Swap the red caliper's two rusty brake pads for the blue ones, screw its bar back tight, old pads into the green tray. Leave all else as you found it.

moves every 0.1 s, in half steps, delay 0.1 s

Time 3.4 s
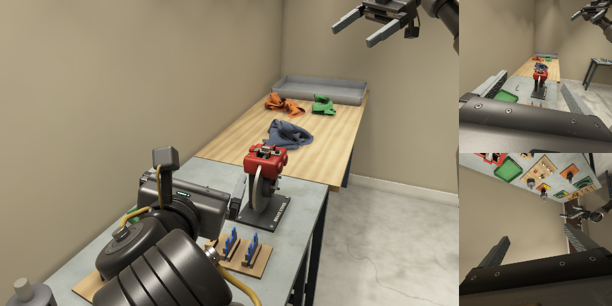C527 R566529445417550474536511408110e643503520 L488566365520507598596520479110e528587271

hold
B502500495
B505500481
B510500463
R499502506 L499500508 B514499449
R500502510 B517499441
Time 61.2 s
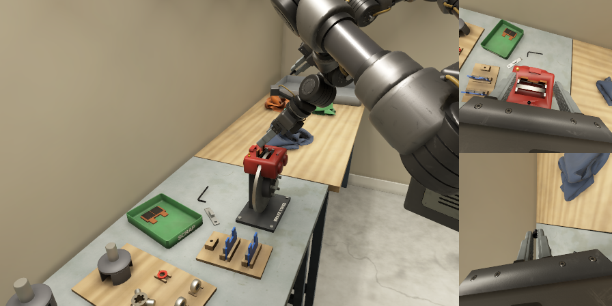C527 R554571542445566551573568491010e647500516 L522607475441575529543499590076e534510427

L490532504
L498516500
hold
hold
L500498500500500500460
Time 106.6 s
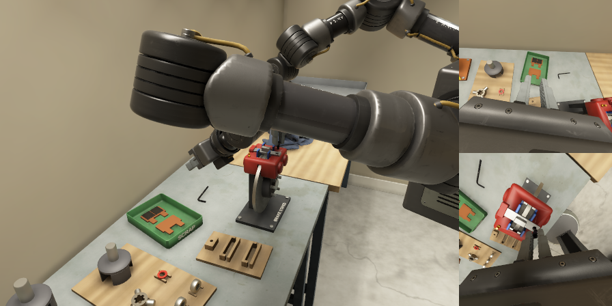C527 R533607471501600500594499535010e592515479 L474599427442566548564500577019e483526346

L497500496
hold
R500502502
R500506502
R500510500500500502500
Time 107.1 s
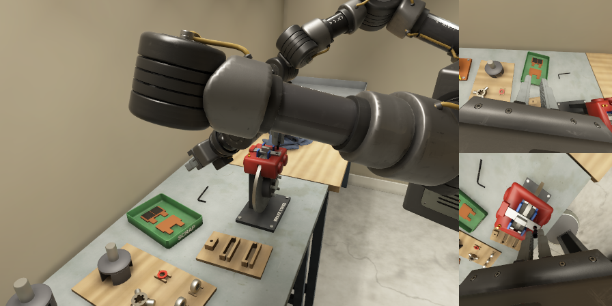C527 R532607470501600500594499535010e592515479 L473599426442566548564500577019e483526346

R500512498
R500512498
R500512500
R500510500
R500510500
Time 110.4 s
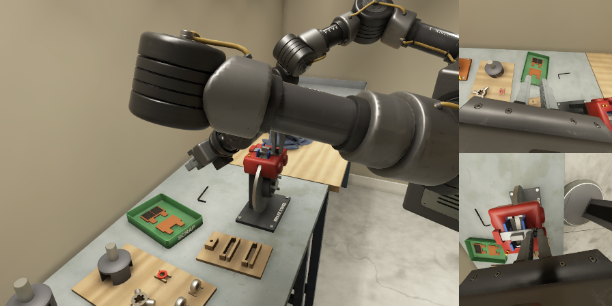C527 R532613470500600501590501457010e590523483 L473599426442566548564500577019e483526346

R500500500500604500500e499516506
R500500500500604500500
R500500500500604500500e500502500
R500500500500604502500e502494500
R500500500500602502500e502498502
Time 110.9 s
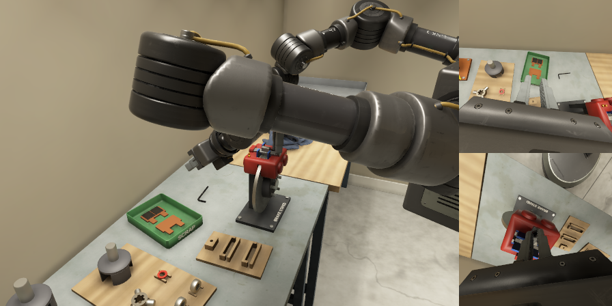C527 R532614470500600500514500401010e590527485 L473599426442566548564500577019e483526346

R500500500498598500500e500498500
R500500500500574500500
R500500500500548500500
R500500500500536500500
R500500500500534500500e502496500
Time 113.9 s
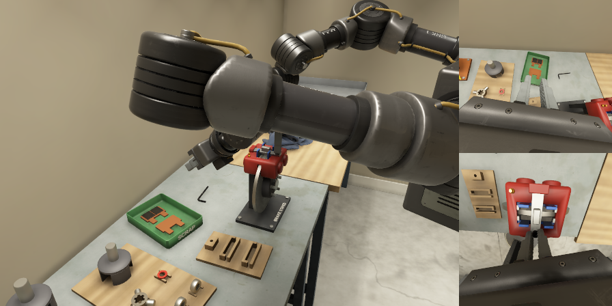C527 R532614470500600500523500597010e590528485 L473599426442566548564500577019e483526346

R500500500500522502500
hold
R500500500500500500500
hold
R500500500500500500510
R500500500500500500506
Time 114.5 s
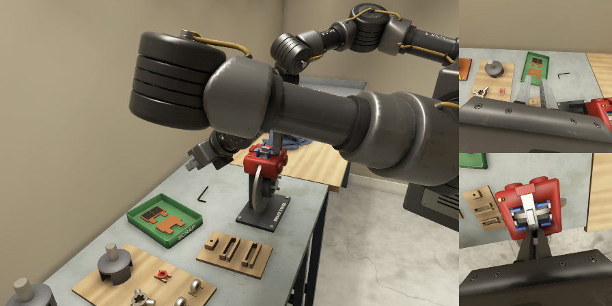C527 R532614470500600501540500592010e590529486 L473599426442566548564500577019e483526346

hold
hold
R500500500500494500500
R500500500500458500500
R502500500500418500500
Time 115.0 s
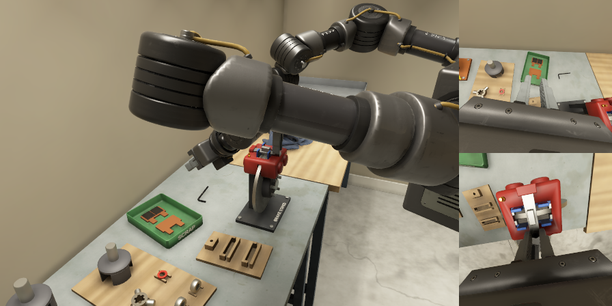C527 R532614470500600501534500594016e590529486 L473599426442566548564500577019e483526346

R502500498500402500500e502472490
R500498500500398500500
R500498500500396498500
R500500500500398500500
R500500500500400500500e504472485
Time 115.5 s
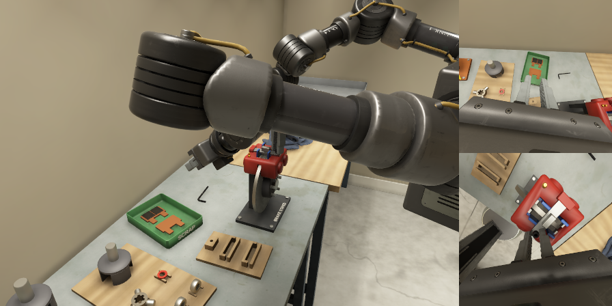C527 R532614470500600500445500583016e590523483 L473599426442566548564500577019e483526346

R500500500502400500500e502478486
R500498500502398500500e501492494
R500500500500398500500e500498500
R500500502500398500500e502498502
R502500502500398500500e500498500
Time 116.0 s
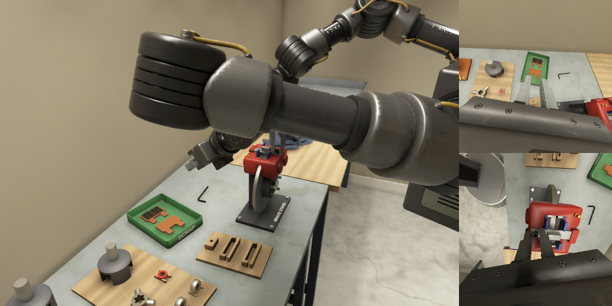C527 R532614470500600500400500503016e590519481 L473599426442566548564500577019e483526346

R502500500500398500500e500500500
R500498498500398500500e498502500
R500500498500398500500e498504500
R500500500500396500500e500500500
R500500502500398500500e500500500
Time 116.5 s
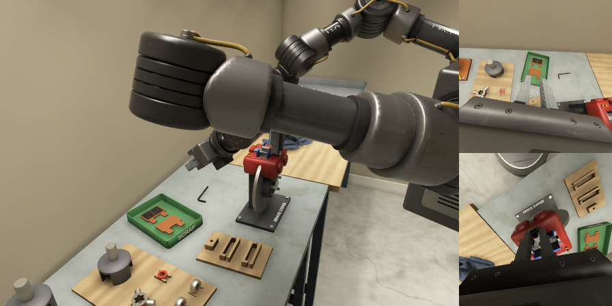C527 R532614470500600500441500419016e591519481 L473599426442566548564500577019e483526346

R500500500502398500500e500498498
R502500500502398500500e500498498
R502500500500398500500e500498500
R500500500500400500500e500502502
R500500500500400500500e500502502
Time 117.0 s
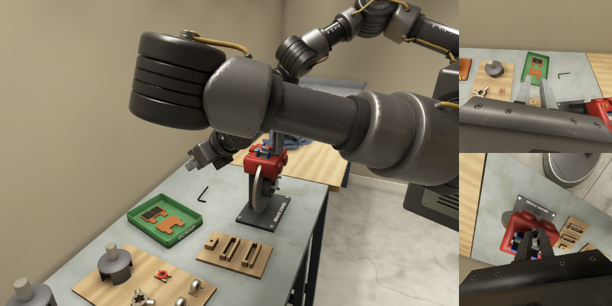C527 R532614470499600500533501406016e591519481 L473599426442566548564500577019e483526346

R500500500500398498500e500502500
R500500500500398498500e500500498
R500500500500398500500e500502502
R500498500500398500500e500502502
R502500500500398500500
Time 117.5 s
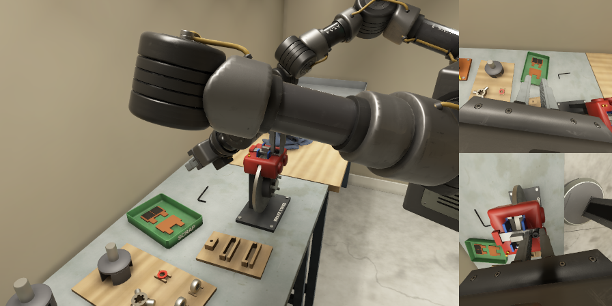C527 R532614470500600500596500473016e590520481 L473599426442566548564500577019e483526346

R502500500500404500500e501488492
R500500500502440500500
R500500500
R500500500500498500500
R502500502500500500483
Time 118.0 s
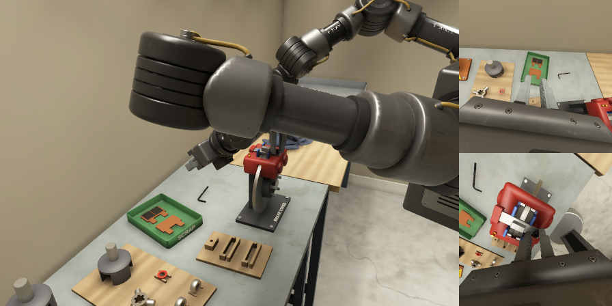C527 R532614470500600501596500528016e590518479 L473599426442566548564500577019e483526346

hold
hold
R500500500
hold
hold
R500500500498508500500
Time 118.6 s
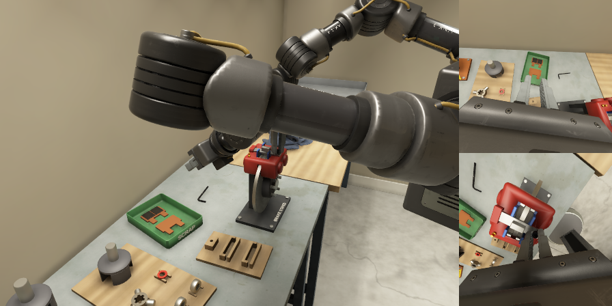C527 R532614470500600501596500528011e590518479 L473599426442566548564500577019e483526346

R500500500498544500500
R500500500500584500500
R500500500500602502500
R500500500500604502500
R500500500500604500500
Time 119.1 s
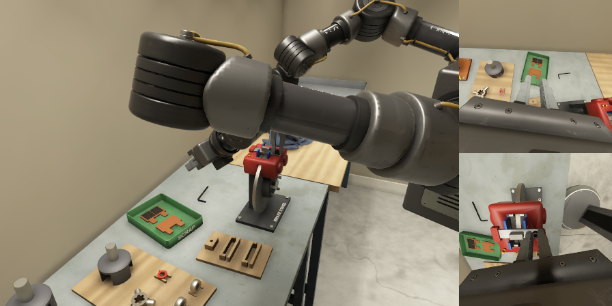C527 R532614470500600501594500467011e590521482 L473599426442566548564500577019e483526346

R500500500498606500500
R500500500498606502500
R502500500500606502500e499514508
R502500500500606500500e500500500
R502500500500606500500e500500500
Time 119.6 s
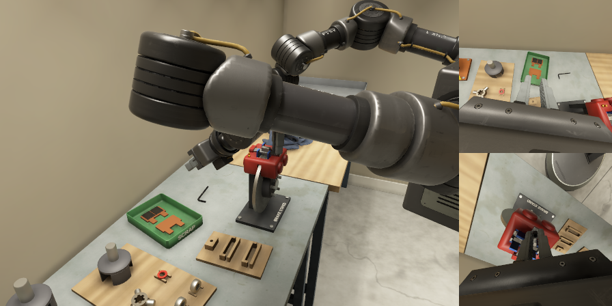C527 R532614470500600500522500403011e590528485 L473599426442566548564500577019e483526346

R502500500500604500500e500500500
R502500500500606500500e500502500
R502500500500606500500e500502500
R502500498500604500500e502498500
R500500498500606502500e500500500
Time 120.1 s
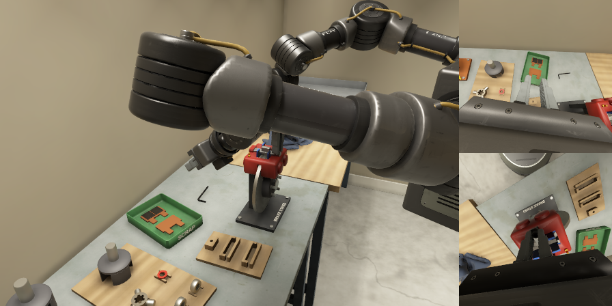C527 R532614470500600500430500428011e590528485 L473599426442566548564500577019e483526346

R500500498500606502500e500502502
R500500498498606500500e500500500
R500500498498604500500e500500500
R500500498498606500500e500500500
R500500498500606500500e504494499
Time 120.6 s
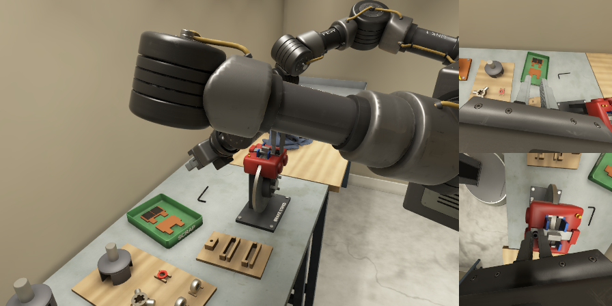C527 R532614470500600501402500520011e590528485 L473599426442566548564500577019e483526346

R500500498500604502500e500500500
R500500498500606502500e501504504
R500500498498606500500e500502502
R500500498498604500500e502500502
R500500500500606502500e500500500
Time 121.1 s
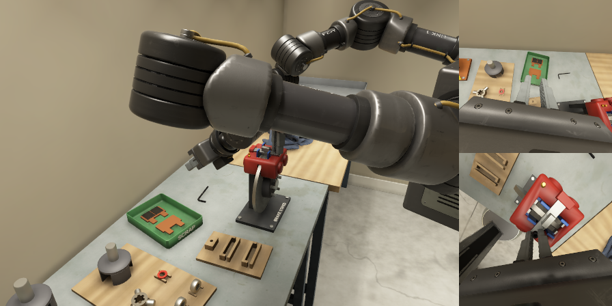C527 R532614470500600501464499593011e590528485 L474599426442566548564500577019e483525346

R500500500500606502500e501506504
R500500500498606500500e501506504
R500500500498600500500
R500500500500560502500
R500500500500520502500
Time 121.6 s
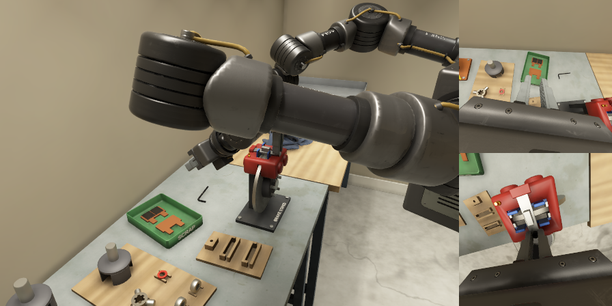C527 R532614470500600500553500585011e590529485 L473599426442566548564500577019e483526346

R500500500500504500500
hold
hold
R500500500500500500510
R500500500500500500505
hold
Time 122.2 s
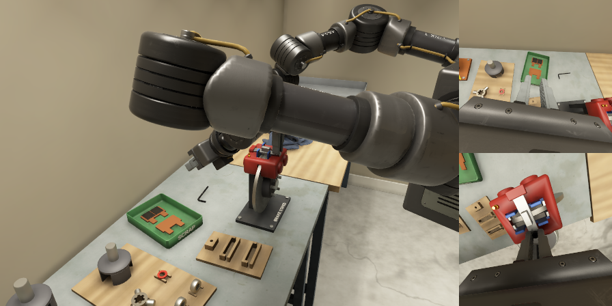C527 R532614470500600501557500582017e590530486 L473599426442566548564500577019e483526346

hold
R500500500500492500500
R500500500500454500500
R500500500500416500500e503476491
R502498500500398500500
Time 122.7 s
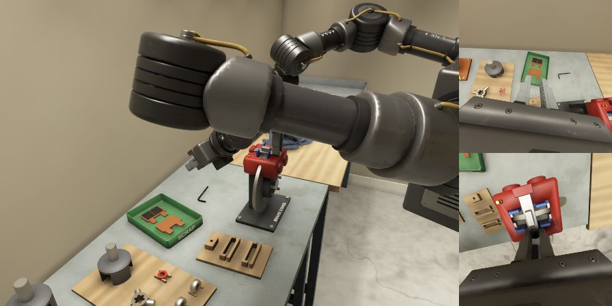C527 R532615470500600500536500593016e590529486 L473599426442566548564500577019e483526346

R502498500500396500500
R500500500500394500500
R500500500502394500500e501470482
R500498500502396500500
R500498500500396500500e500484490
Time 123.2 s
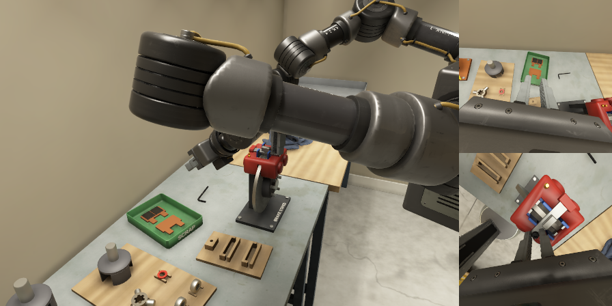C527 R532615470500600501441499581016e590522482 L473599426442566548564500577019e483526346

R500500500500394500500e500496498
R502500502500394500500e500500502
R500500500500394500500e500500500
R500500500500394500500e500502502
R500500500502396500500e500500500
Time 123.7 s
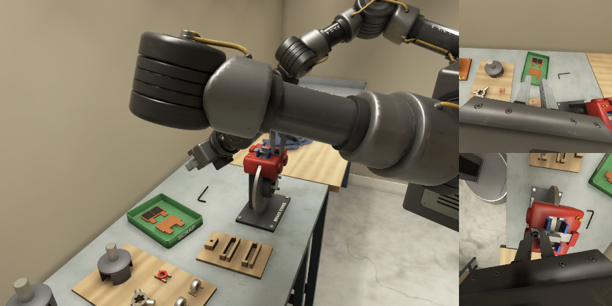C527 R532615470499600500400499494016e591520481 L473599426442566548564500577019e483526346

R500500500502396500500e500498498
R502500500500392500500e498500498
R502498500500394500500e500500502
R500498500500394500500e500502502
R500500500500394500500e500500500
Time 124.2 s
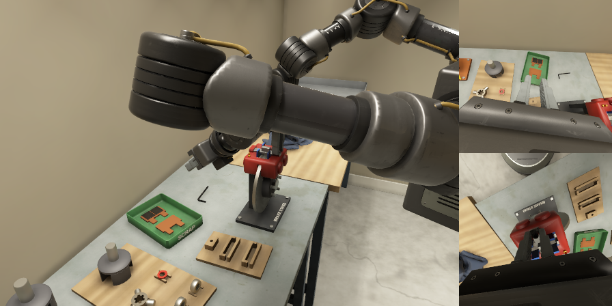C527 R532614470499600500451500413016e591520481 L473599426442566548564500577019e483526346

R500500500500394500500e500500500
R500500500502396500500e498502498
R500500500502394500500e498502498
R502500500500394500500e500500500
R502500502500396498500e500500500
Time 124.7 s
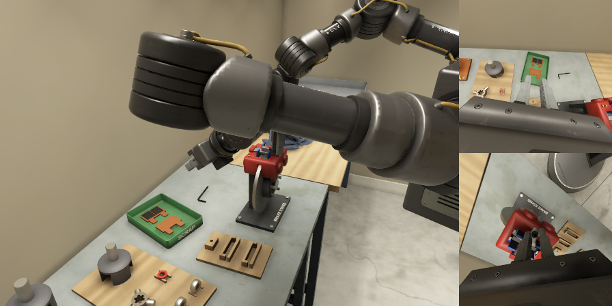C527 R532615470499600501547501412016e590520481 L473599426442566548564500577019e483526346

R500498502500394498500e500502500
R500500500500394500500e500502502
R500500498500394500500e500498498
R500500500500394500500e500496498
R500500500500402500500
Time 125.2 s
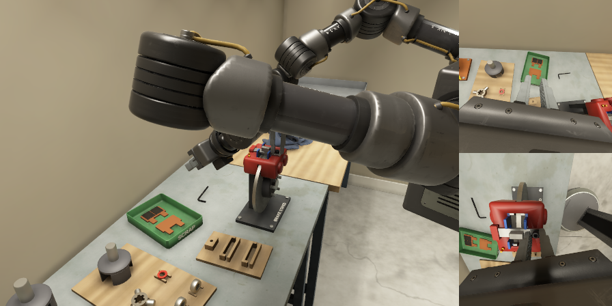C527 R532615470500600500600500492016e590520481 L473599426442566548564500577019e483526346

R502500500500440500500
R502498500500480500500
R500500500500496500500
R500500502500500500483
hold
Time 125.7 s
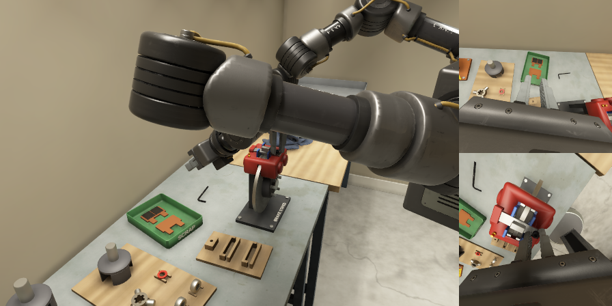C527 R532614470500600500596500529016e590518480 L473599426442566548564500577019e483526346

hold
hold
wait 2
R500500500500508500500
R500500500500544500500
R500500500500584500500
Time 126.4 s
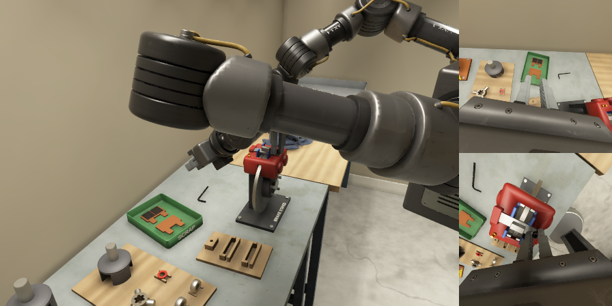C527 R532615470500600500597500526012e590518480 L473599426442566548564500577019e483526346

R500500500500602500500
R500500500500604500500
R500500500500606502500
R500500500500606502500
R500500500498604500500
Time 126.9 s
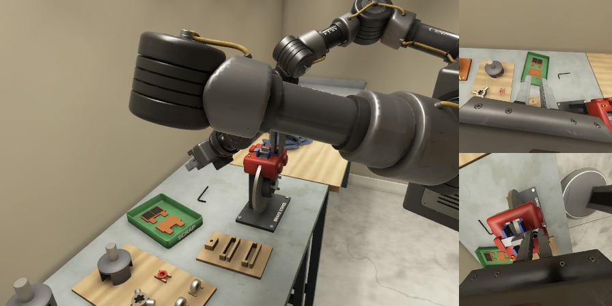C527 R532615470500600501580500440012e590524483 L473599426442566548564500577019e483526346

R500500500498604500500e499518508
R500500500500608502500e500504502
R500500500500606502500e500498500
R500500500500604500500e500500500
R500500500500606500500e500498498
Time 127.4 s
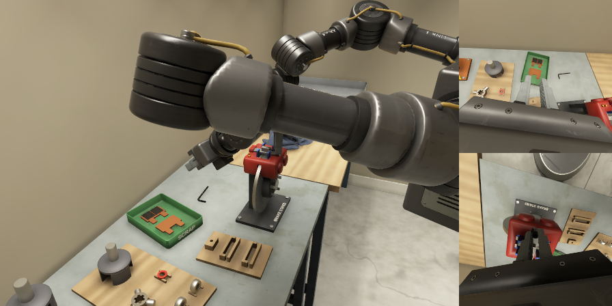C527 R532615470500600500493500400012e590528485 L473599426442566548564500577019e483526346

R500500500500606500500
R500500500500604500500e500502500
R500500500500606502500e502494500
R500500500500604502500e500498500
R500500500500606500500e500502500
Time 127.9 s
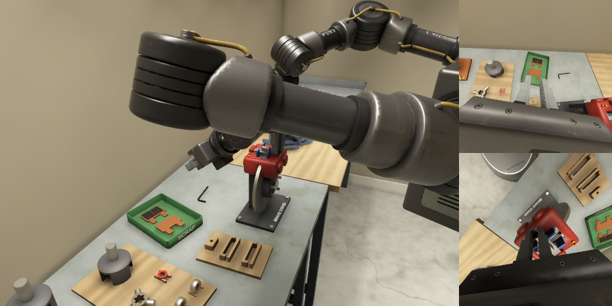C527 R532615470500600501412500452012e590528485 L473599426442566548564500577019e483526346

R500500500498608500500e500496498
R500500500498604500500
R500500500500604502500e500498500
R500500500500606502500e502490498
R500500500500608500500
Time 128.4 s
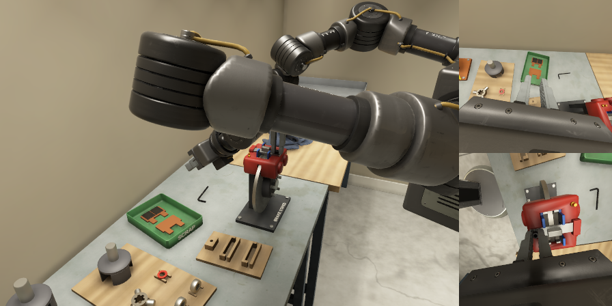C527 R532615470500600500412499547012e590528485 L473599426442566548564500577019e483526346

R500500500500606500500e500504500
R500500500498606500500e500498500
R500500500500606502500e500500502
R500500500500606502500e500502502
R500500500498604500500e500504502
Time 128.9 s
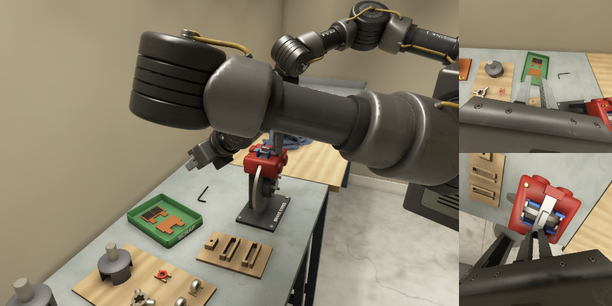C527 R532615470500600501493499600012e590528485 L474599426442566548564500577019e483525346

R500500500498598500500
R500500500500562500500
R500500500500522500500
hold
hold
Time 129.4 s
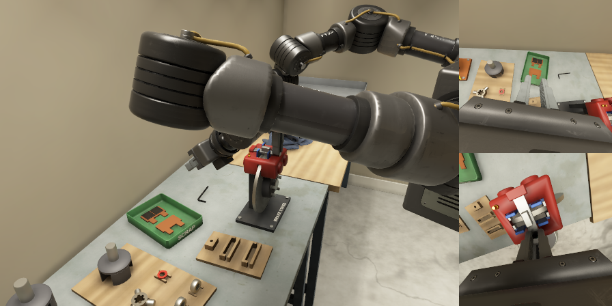C527 R532615470500600501556499583012e589530486 L473599426442566548564500577019e483526346

R500500500500500500510
R500500500500500500504
hold
hold
hold
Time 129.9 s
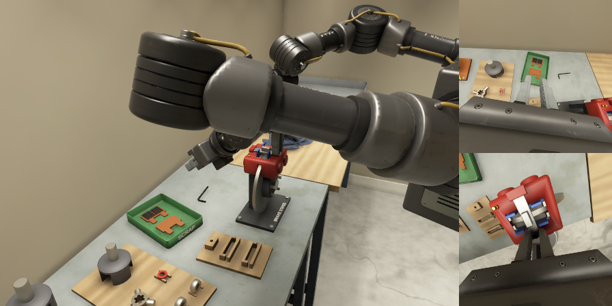C527 R532615470500600501557499582016e589530486 L473599426442566548564500577019e483526346

R502500500
R502500500500478500500
R500500500500438500500
R500500500500408500500e503474491
R502500500500400500500
R500498500500400500500
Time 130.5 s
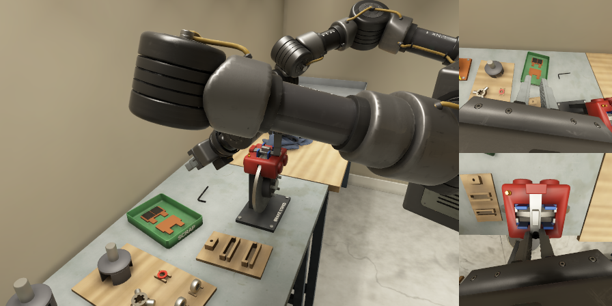C527 R532615470500600501510499599016e590528485 L473599426442566548564500577019e483526346

R500498500500398500500
R500500500500400500500e501472484
R500500500500400500500
R502498500500400500500e501486492
R502498500500400500500e500496498
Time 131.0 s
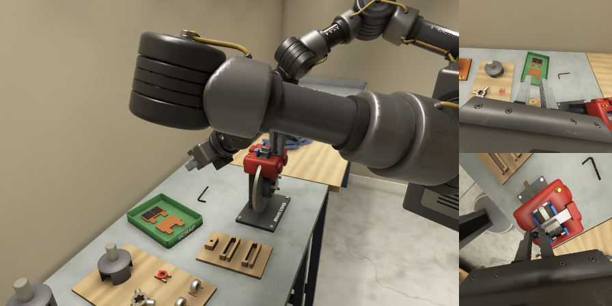C527 R532615470500600500425500566016e590521481 L473599426442566548564500577019e483526346

R500500502500400500500e500500500
R500500500500400500500e500500500
R500500500500402500500e500502502
R500500500502400500500e500500498
R500500500502398500500e500498498
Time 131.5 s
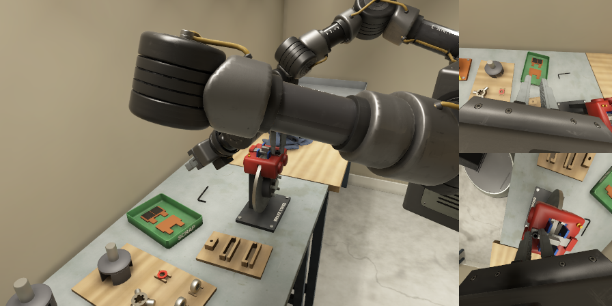C527 R532615470500600500402500478016e590520481 L473599426442566548564500577019e483526346

R500500500500400500500e500500502
R500500500500400500500e501502504
R502500500500400500500e500500500
R502500500500422500500
R500500500500464500500
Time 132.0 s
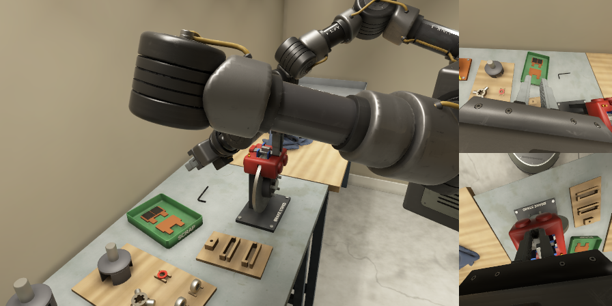C527 R532615470500600500459500409016e590520481 L473599426442566548564500577019e483526346

R500498500
R500498500500500500500
R500500500500500500484
hold
R502500502
hold
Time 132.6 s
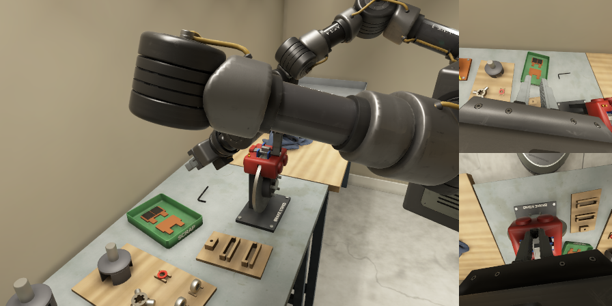C527 R532615470500600500468500405012e590519480 L473599426442566548564500577019e483526346

hold
hold
hold
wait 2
R502500500500542500500
R502500500500584500500
